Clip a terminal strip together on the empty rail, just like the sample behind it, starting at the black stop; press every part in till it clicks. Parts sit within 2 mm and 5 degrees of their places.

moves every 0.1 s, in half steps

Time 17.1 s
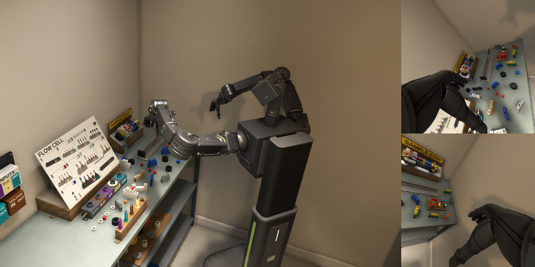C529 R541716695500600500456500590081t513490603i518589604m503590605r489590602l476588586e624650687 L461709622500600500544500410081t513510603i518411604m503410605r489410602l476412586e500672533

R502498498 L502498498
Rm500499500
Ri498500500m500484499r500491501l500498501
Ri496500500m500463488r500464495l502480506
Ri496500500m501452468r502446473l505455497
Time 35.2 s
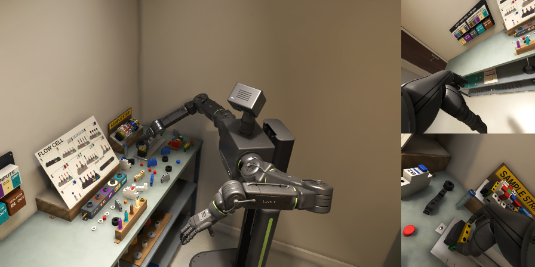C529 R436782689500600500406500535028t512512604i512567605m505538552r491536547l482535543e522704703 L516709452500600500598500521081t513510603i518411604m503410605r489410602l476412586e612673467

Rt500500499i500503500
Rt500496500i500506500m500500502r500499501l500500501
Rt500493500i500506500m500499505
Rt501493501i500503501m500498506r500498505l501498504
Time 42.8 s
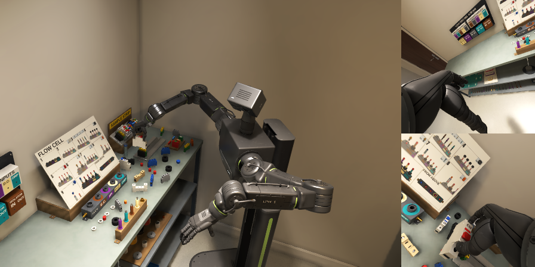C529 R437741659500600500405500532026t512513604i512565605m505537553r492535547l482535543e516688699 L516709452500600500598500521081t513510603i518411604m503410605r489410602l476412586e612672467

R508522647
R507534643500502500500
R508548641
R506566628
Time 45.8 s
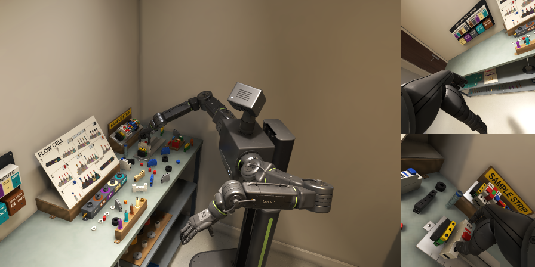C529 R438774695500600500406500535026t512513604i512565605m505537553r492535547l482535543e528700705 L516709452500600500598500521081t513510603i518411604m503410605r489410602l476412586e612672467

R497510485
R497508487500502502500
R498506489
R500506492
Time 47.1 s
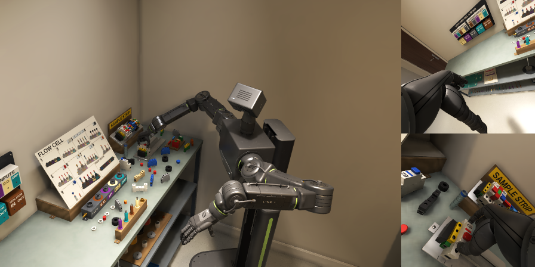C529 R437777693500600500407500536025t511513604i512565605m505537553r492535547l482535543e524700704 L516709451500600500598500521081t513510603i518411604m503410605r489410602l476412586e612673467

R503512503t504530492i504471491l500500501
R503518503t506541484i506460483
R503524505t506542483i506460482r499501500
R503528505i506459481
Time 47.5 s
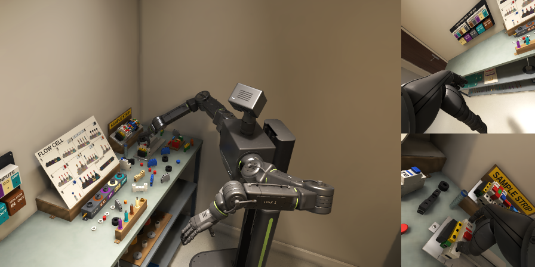C529 R437778693499600500407499536024t511515604i513565605m505537553r491536547l481535543e524700704 L517709451500600500598500521081t513510603i518411604m503410605r489410602l476412586e612673467

R503530505l500500499
R503532507r500500499
hold
hold
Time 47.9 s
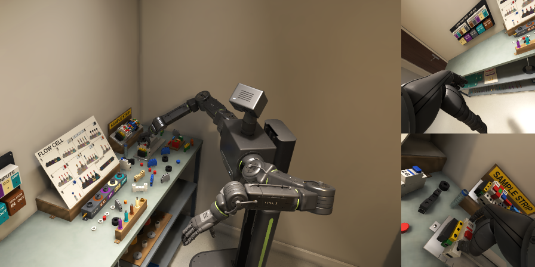C529 R438778692499600500407499535023t510517603i512567605m505537553r491536547l481535542e524700703 L517709451500600500598500521081t513510603i518411604m503410605r489410602l476412586e612673467

hold
R499520506t506537486i506458484
R499510506t506534488i506461487
R499504506t505531489i505463488
R499500506t505530490i505465489
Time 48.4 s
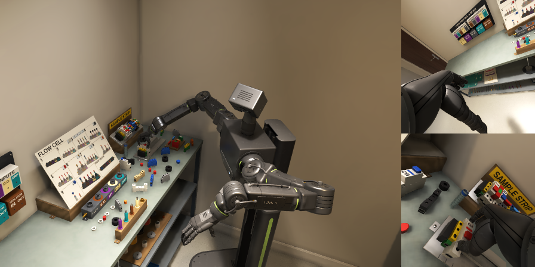C529 R438778692500600500406500535024t510516604i512566605m505537553r491536547l481535542e524701704 L517709451500600500598500521081t513510603i518411604m503410605r489410602l476412586e612673467

R499496504t505529491i505467490
R499494504i504469491
R502494502t504530492i505471492
R502492502t504529492
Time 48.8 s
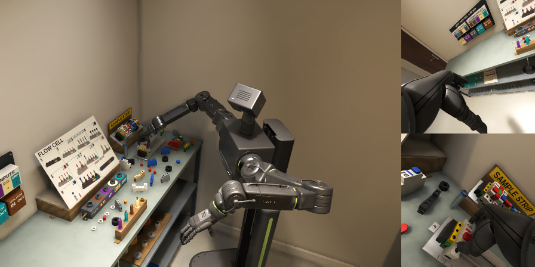C529 R437777693500600500406500535025t511513604i511564605m505537553r491536547l481535542e525701704 L516709451500600500598500521081t513510603i518411604m503410605r489410602l476412586e612673467

Ri505472492
hold
R502494500
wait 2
R502498500t503529492i502473492
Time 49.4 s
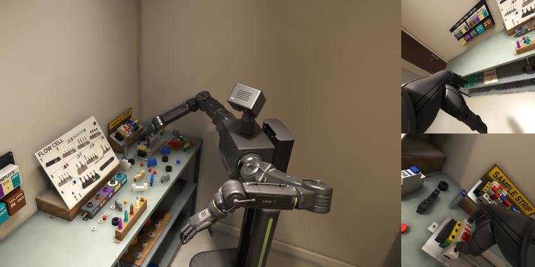C529 R437777693500600500407500536025t512513604i514564605m505537553r491536547l481535542e525701704 L516709452500600500598500521081t513510603i518411604m503410605r489410602l476412586e612673467

R502500500t502522495i501480495
Rt500508499i500493499
Rt500499500i500501500
Rt500499500
Rt500498500i500502500
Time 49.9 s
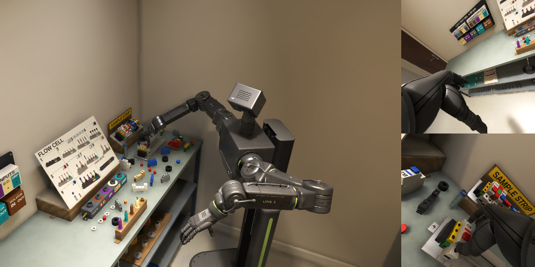C529 R437777693500600500407500536029t512510604i514567605m505537553r491536547l481535542e525701704 L516709452500600500598500521081t513510603i518411604m503410605r489410602l476412586e612673467

Rt500498500i500502500
Rt500494499i500506500m500500501r500499501l500500501
Rt501494500i500507500m500499505l501498502
Rt501496500i500504500m500498506r500500504l500499503
Rt501499501i499501500m500499506r500499504l501499505
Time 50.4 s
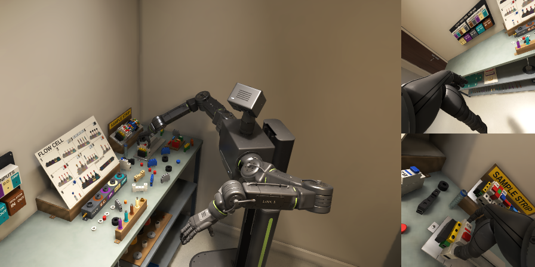C529 R437777693500600500407500536037t512505604i514573605m505536557r491535548l482534544e525701704 L516709452500600500598500521081t513510603i518411604m503410605r489410602l476412586e612673467

Rt500501500m500500505r500499506l501499505
hold
Rt500501500r500499504
Rr500500502l500500501
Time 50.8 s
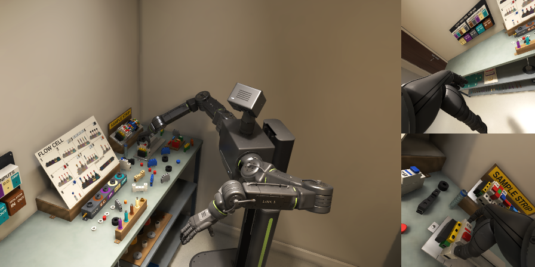C529 R437777693500600500407500536036t512506604i513572605m505536562r492534555l482533549e525701704 L516709452500600500598500521081t513510603i518411604m503410605r489410602l476412586e612673467

hold
Rl500500501
hold
R503492495
R504478482500496500500
R505466458500492500500
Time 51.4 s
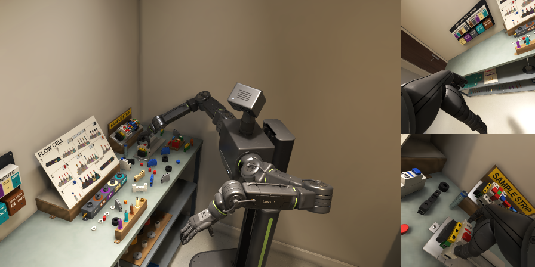C529 R438776692500600500406500535036t512506604i513572605m505536562r492534555l482533550e525701704 L516709452500600500598500521081t513510603i518411604m503410605r489410602l476412586e612673467

R506460426500486500500
R509464393500480500500t500494500i500506500
R512472370500476500500t500489500i500512500
R513478357500474500500t500484499i500516499
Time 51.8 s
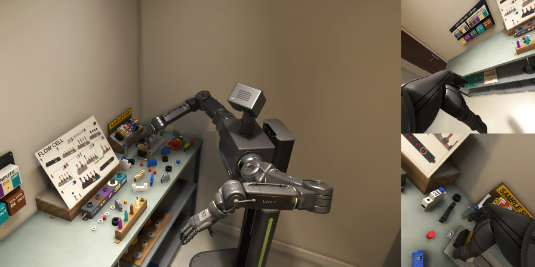C529 R438771678500600500404500527044t512501605i513579606m505536562r492534555l482533550e524700704 L516709452500600500598500521081t513510603i518411604m503410605r489410602l476412586e612673467

R514484352500472500500
R515488350498472500500
R517494348498472500500
R515498348498472500500
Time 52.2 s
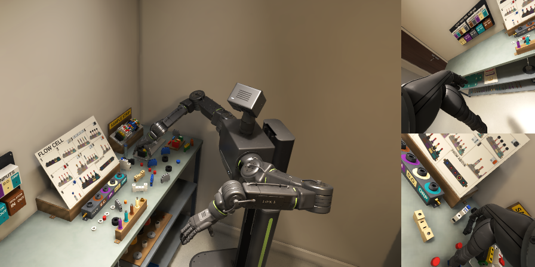C529 R441769651500600501400500510060t512489603i513588604m505536562r492534555l482533550e516698700 L516709452500600500598500521081t513510603i518411604m503410605r489410602l476412586e612673467

R515502348498470500500
R515504350498470500500
R515510350498472500500
R516514354498472500500e416500424
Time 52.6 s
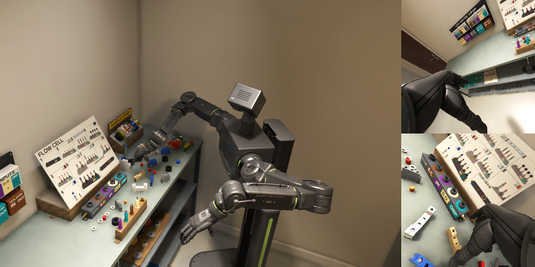C529 R443770627500600500400500494060t512489603i513588604m505536562r492534555l482533550e503698691 L516709451500600500598500521081t513510603i518411604m503410605r489410602l476412586e612673467

R514522364500474500500
R512526388500478502500
R510532418500484502500
R507528450
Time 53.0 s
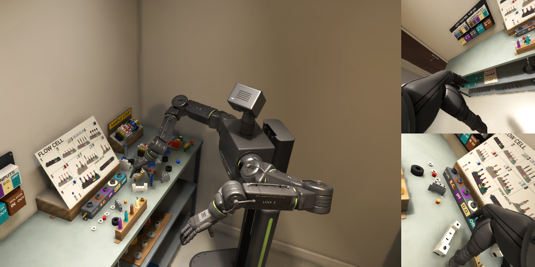C529 R444774610500600501401500483060t512489603i513588604m505536562r492534555l482533550e492699680 L516709451500600500598500521081t513510603i518411604m503410605r489410602l476412586e612673467

R505520477498496500500
hold
hold
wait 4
R501500504
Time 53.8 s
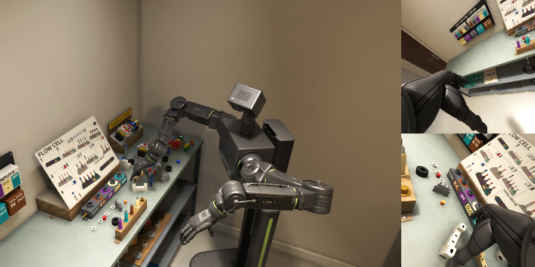C529 R445776607500600500402500482060t512489603i513588604m505536562r492534555l482533550e490701677 L516709451500600500598500521081t513510603i518411604m503410605r489410602l476412586e612673467

hold
hold
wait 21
R502506502
R502514502
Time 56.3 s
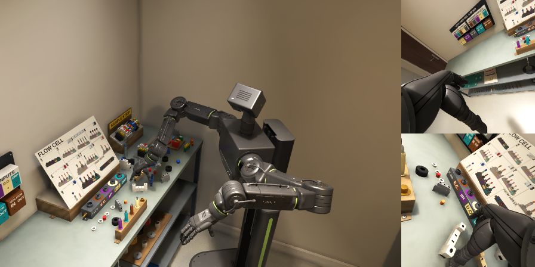C529 R445777608500600500402500482060t512489603i513588604m505536562r492534555l482533550e491701678 L516709451500600500598500521081t513510603i518411604m503410605r489410602l476412586e612673467

R502526502
R502532502
R502538502
R502536502e494514490
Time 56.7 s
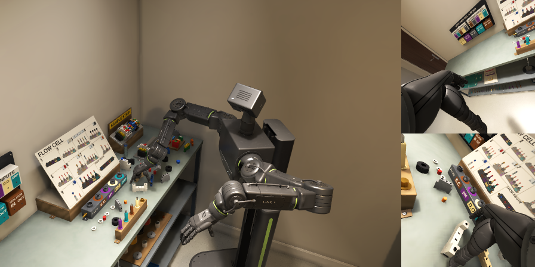C529 R445780608500600500402500482060t512489603i513588604m505536562r492534555l482533550e490704677 L516709451500600500598500521081t513510603i518411604m503410605r489410602l476412586e612673467

R503530503
R502522502t500507501i500497501
R502514502t500510501i500495501
Ri500495501
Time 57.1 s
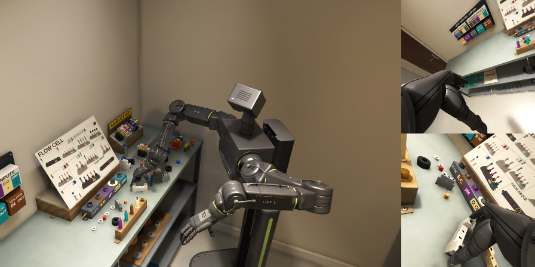C529 R445785608500600500402500482054t513495604i513585605m505536562r492534555l482533550e489705676 L516709451500600500598500521081t513510603i518411604m503410605r489410602l476412586e612673467

Rt500502500i500499500
Rt500508502i500492502r500500499l500500499
Rt500516502i500485503m500500498r500500497l501500498
Rt501522502i501480503m500500497
Rl501500498
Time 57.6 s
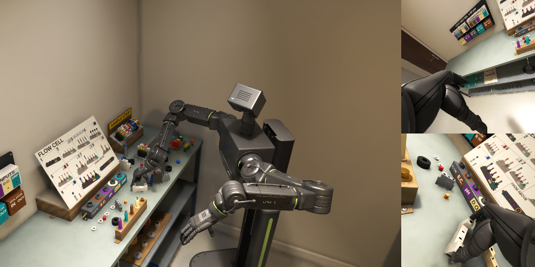C529 R444785608500600500402500482052t512496604i512583606m505536560r492534553l482533548e489705676 L516709451500600500598500521081t513510603i518411604m503410605r489410602l476412586e612673467

Ri501482503m500500497r500500498l501500498
Rm500500497r500500498
Ri500483502r500500498l500500498
R504494501
R504474501m500500497r500500498l500500498
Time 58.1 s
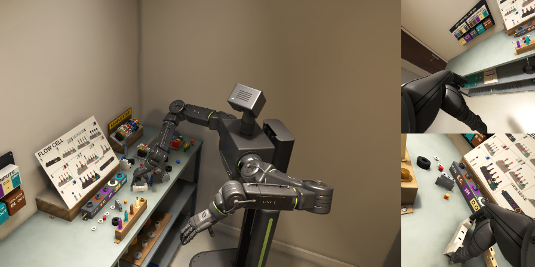C529 R445785608500600500402500482052t513495604i512582606m505536556r492534551l482533546e489705676 L516709451500600500598500521081t513510603i518411604m503410605r489410602l476412586e612673467

R503446503
R501412504
R501386506i501485502m500501498r500501498l500501499e518440522
R500366510500502500500
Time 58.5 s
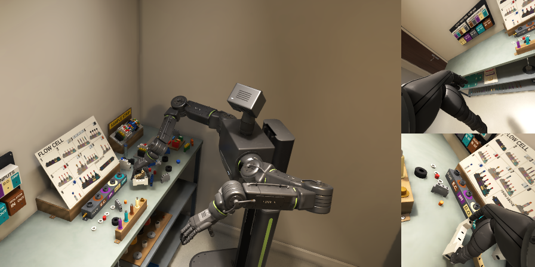C529 R445772608500600500402500482052t513494604i513581606m505537553r492534549l482533544e491700679 L516709451500600500598500521081t513510603i518411604m503410605r489410602l476412586e612673467

R502358519
R502356529500504500500
R501360543500506500500
R499366561500510500500e553458547
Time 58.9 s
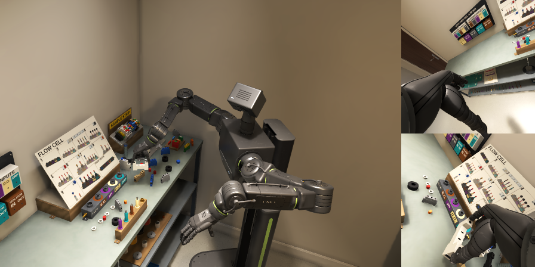C529 R444752612500600500401500484052t513494604i513581606m505537553r492534548l482534544e497691684 L516709451500600500598500521081t513510603i518411604m503410605r489410602l476412586e613672467

R499376580500514500500e561468550
R499388598500516500500e570478554
R498406612500518500500
R497422626500520500500
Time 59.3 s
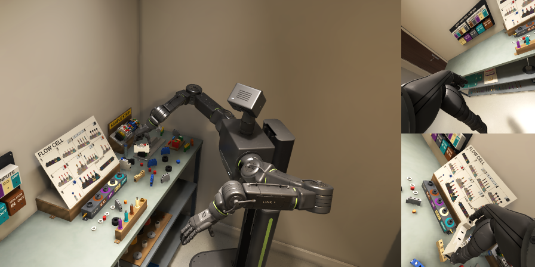C529 R444732628499600500400499493052t513494604i513581606m505537553r492534548l482534544e507687693 L516709451500600500598500521081t513510603i518411604m503410605r489410602l476412586e612673467

R495440634500522500500
R495456642500524500500
R494472646502526500500
R496486649502526500500
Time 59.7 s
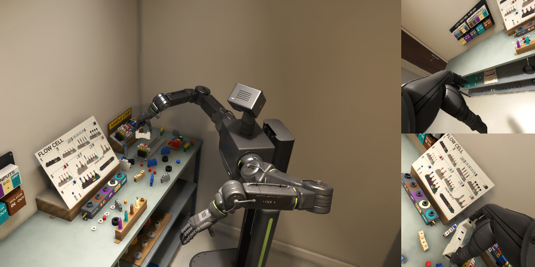C529 R442725650499600499400499506052t513494604i513581606m505537553r492534548l482534544e519691701 L516709451500600500598500521081t513510603i518411604m503410605r489410602l476412586e612673467

R495500651502526500500
R495514651502524500500
R496530647502524500500
R498546641502524500500
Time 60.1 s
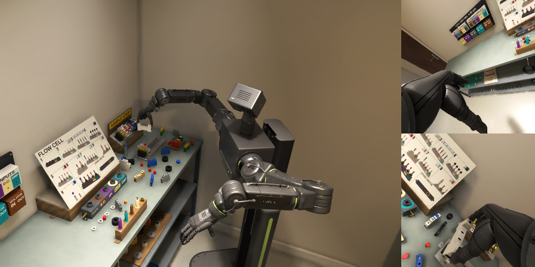C529 R441727670499600500401499517052t513494604i513581606m505537553r492534548l482534544e529697705 L516709452500600500598500521081t513510603i518411604m503410605r489410602l476412586e612673467

R497564633500522500500
R498582620502520500500
R498600604502518500500
R499616586502516500500
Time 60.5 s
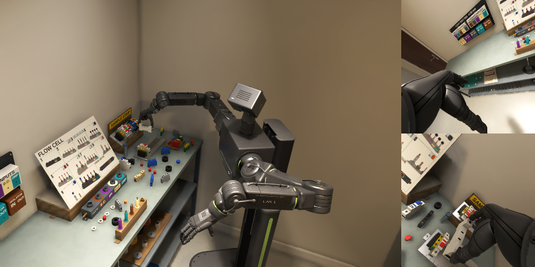C529 R440741692499600500404499529052t513494604i513581606m505537553r492534548l482534544e535701707 L516709452500600500598500521081t513510603i518411604m503410605r489410602l476412586e612673467

R500628566
R500636545502508500500
R502638529
R502634517
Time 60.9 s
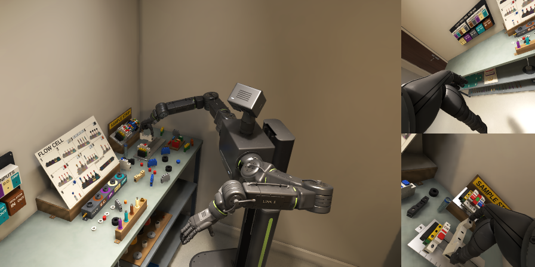C529 R440762700500600501406499534052t513494604i513582606m505537553r492534548l482534544e535702707 L516709452500600500598500521081t513510603i518411604m503410605r489410602l476412586e612673467

R503618507
R502594500t501523502i500486502r500501499l500501499
R502564498
R504536499
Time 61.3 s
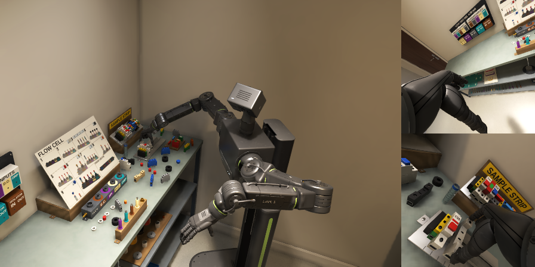C529 R440777700499600501406499534052t513494604i513582606m505537553r492535547l482534543e530702706 L516709452500600500598500521081t513510603i518411604m503410605r489410602l476412586e612673467

hold
hold
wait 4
R500498498
hold
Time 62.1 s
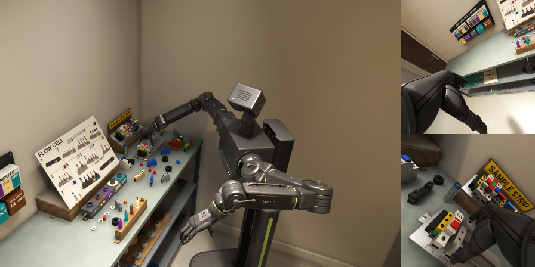C529 R440778700499600501406499534052t513494604i513582606m505537553r492535547l482535543e529702705 L516709452500600500598500521081t513510603i518411604m503410605r489410602l476412586e612673467

hold
hold
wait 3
R499502496500502500500
R495504493500504502500
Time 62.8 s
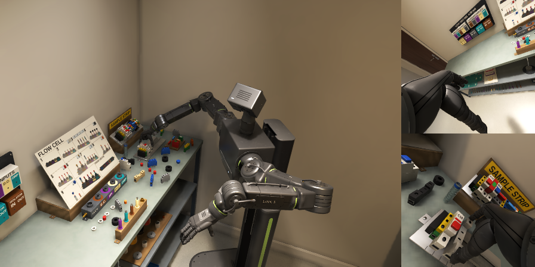C529 R440778700499600501406499534052t513494604i513582606m505537553r492535547l482535543e529702705 L516709452500600500598500521081t513510603i518411604m503410605r489410602l476412586e612673467

R494508489
R495508487
R495506487
R496506489
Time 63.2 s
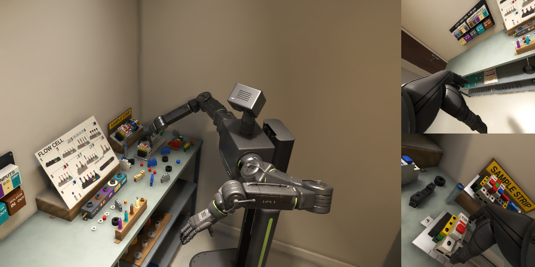C529 R439780698499600501406499535052t513494604i513582606m505537553r492535547l482535543e527702705 L516709452500600500598500521081t513510603i518411604m503410605r489410602l476412586e612673467

R499506494
R501510496t501524502i499487502r499501500l500501500
R502512498
R502512498
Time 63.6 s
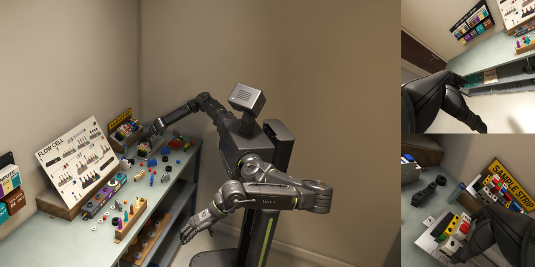C529 R438782697499600501406499535052t512495604i512582606m505537553r491536547l482535543e526702704 L516709452500600500598500521081t513510603i518411604m503410605r489410602l476412586e612673467

R502508500t503524501
R502506500
hold
hold
R502514502t504528501i501480502
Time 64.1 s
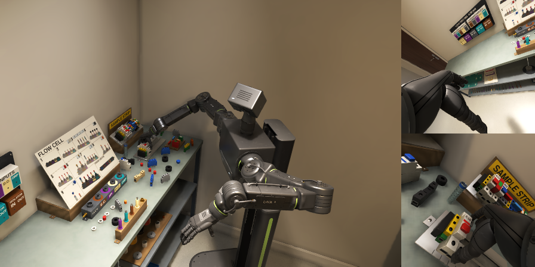C529 R439782697499600501406498535052t512495604i512583606m505537553r491536547l481536543e525702704 L517709451500600500598500521081t513510603i518411604m503410605r489410602l476412586e612673467

R502522502t505543496i502465500m500500501
R503528505t505550494i503458498
R503532505t506551493i503458498
R503536507t504548494i504454496
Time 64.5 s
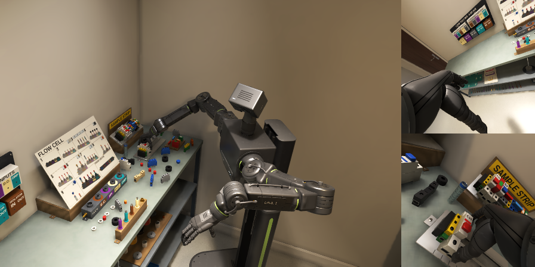C529 R439782697498600501406498535051t511497604i513584605m505537553r491536547l481536543e525702704 L517709451500600500598500521081t513510603i518411604m503410605r489410602l476412586e612673467

R502538509m500500499
hold
hold
hold
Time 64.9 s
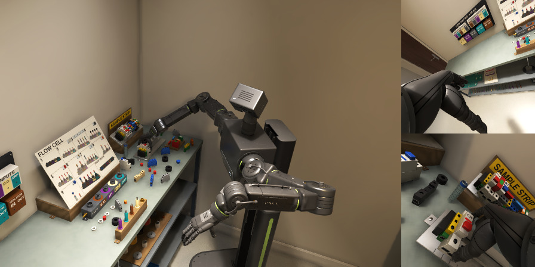C529 R439783697498600500407498536050t512497604i515582606m505537553r491536547l481536543e524702704 L518709451500600500598500521081t513510603i518411604m503410605r489410602l476412586e612673467

R499532506500500498500
hold
R499532506
hold
R499524506
R499510506
R497502503t502524501i500476502
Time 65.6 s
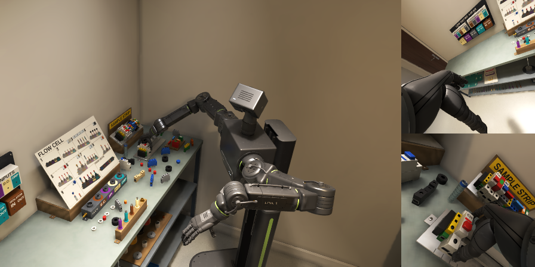C529 R439783697499600500407499536050t512498604i515582606m505537553r491536547l481536543e524702704 L517709451500600500598500521081t513510603i518411604m503410605r489410602l476412586e612673467

R497500503t499500500i500499500
R498498502t500499500i500501500
Ri500502499
Rt500500501i500502500
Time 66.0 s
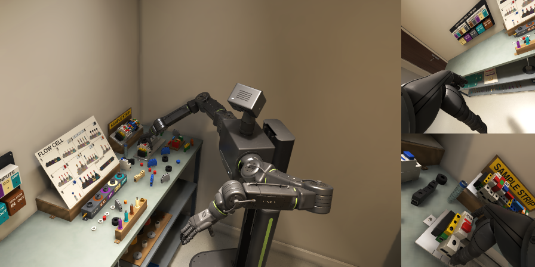C529 R439783697499600500407499536055t512493604i515584606m505537553r491536547l481536543e525702704 L516709452500600500598500521081t513510603i518411604m503410605r489410602l476412586e612673467

Ri500503499
Rt499499500
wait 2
Rt500501500
R502502502
Rt500502500
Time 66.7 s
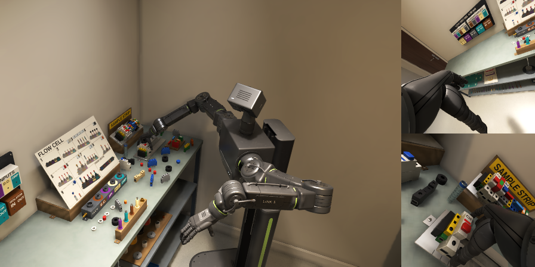C529 R438783697499600500407499536058t511491603i515587605m505537553r491536547l481536543e525702704 L516709452500600500598500521081t513510603i518411604m503410605r489410602l476412586e612673467

hold
Rt500503500
Rt500503501
Rt500504501
Rt500504501
Rt500505501
Rt499506501
hold
Rt499506501
Rt499507502
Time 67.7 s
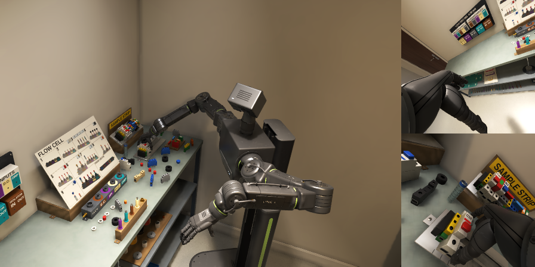C529 R439783697499600500407499536056t512494604i515587605m505537553r491536547l481536543e525702704 L516709451500600500598500521081t513510603i518411604m503410605r489410602l476412586e612673467

Rt500507502
hold
Rt500508501
hold
Rt500508501
R502490502
R507474506t499507501
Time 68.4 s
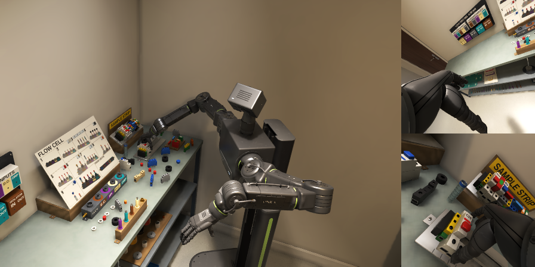C529 R439782697499600500407499536054t513495604i515587605m505537553r491536547l481536543e525702704 L516709451500600500598500521081t513510603i518411604m503410605r489410602l476412586e612673467

R526458514t499506501
R548448523t499504502i499498501m500499504r500498504l501498504
R578450536t500501501i498492501m500499510r501498508l501497507
R601458545t501498500
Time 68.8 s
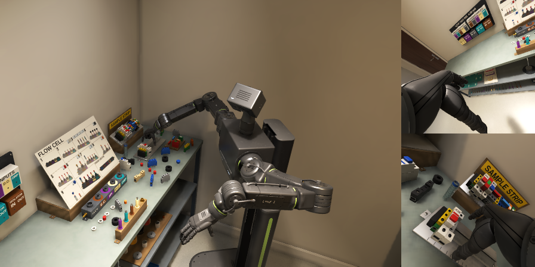C529 R447775701499600500407499536048t512498605i513582606m505536559r492534553l482533548e535702707 L516709452500600500598500521081t513510603i518411604m503410605r489410602l476412586e612673467

R614468552t501496499i499495500
R620478557498498498500t501496499i500497499r500500502e632504507
R622486558i500496499e630504498
R622492558t500501500i500499500e629502490
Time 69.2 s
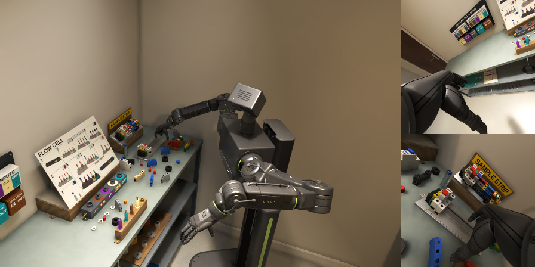C529 R463772709499600500406499535049t513495605i513577605m505536562r492534556l482533550e556703709 L516709452500600500598500521081t513510603i518411604m503410605r489410602l476412586e612673467

R617498553t500516501i500487500m500500499r500500499l500500499
R608502548t500503500i500499500m499500500r499500500l500500501
R587508540t500502499
R565512531t500499499l500500501
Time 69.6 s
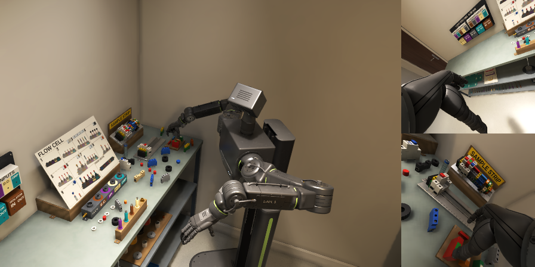C529 R482772718499600500406499535041t513501605i513574605m505536562r491534556l482532550e573702706 L517709452500600500598500521081t513510603i518411604m503410605r489410602l476412586e612673467

R541512519
Rt500501500m501500500
Rt500502500r501500500
hold
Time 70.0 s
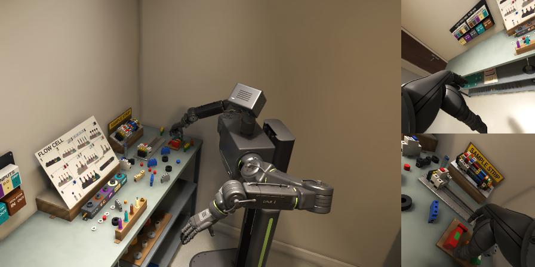C529 R486773720500600500406500535039t513503605i513575605m505536562r492534556l482532550e576700705 L516709452500600500598500521081t513510603i518411604m503410605r489410602l476412586e612673467

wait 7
R498498500
hold
hold
hold
R500508498500502500500
